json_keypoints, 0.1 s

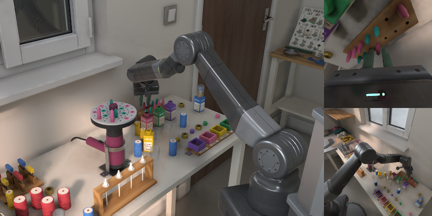R 792 237 59, 35 -2 -94, 7 100 0, 21. Base. Camera -715 583 831, 85 -24 -46, -26 -96 2
{"arm": {"points": [749.3, 239.1, 171.4, 790.2, 216.4, 59.1, 792.9, 256.9, 59.2]}, "base": [0.0, 0.0, 0.000]}

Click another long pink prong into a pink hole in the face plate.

{"arm": {"points": [748.4, 239.0, 151.6, 789.8, 216.4, 39.4, 792.5, 256.9, 39.5]}}
